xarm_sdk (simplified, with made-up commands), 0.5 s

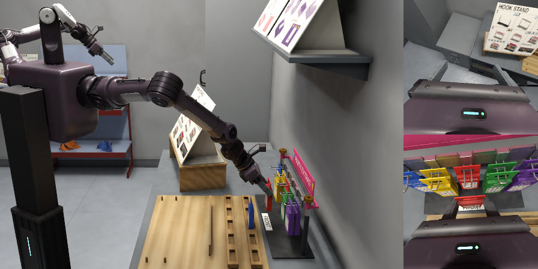R 322 -754 151, 33 -55 -76, -86 -51 0, 57. L 586 220 511, 48 -50 -72, -72 -69 0, 110. Base. Camera -929 -1208 827, 81 48 -33, 51 -86 0
right.set_servo_cartesian([322.0, -754.3, 150.8, -179.8, -40.2, -59.4])
right.set_gripper_position(441)
left.set_servo_cartesian([586.1, 220.3, 510.7, -179.8, -44.1, -46.2])
left.set_gripper_position(850)
base.move(0.0, 0.0, 0.0)

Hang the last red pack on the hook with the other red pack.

right.set_servo_cartesian([330.7, -764.3, 149.5, -179.9, -40.6, -59.3])
right.set_gripper_position(418)
left.set_servo_cartesian([586.6, 220.3, 510.3, -179.9, -44.1, -46.1])
base.move(0.1, 0.1, 0.0)
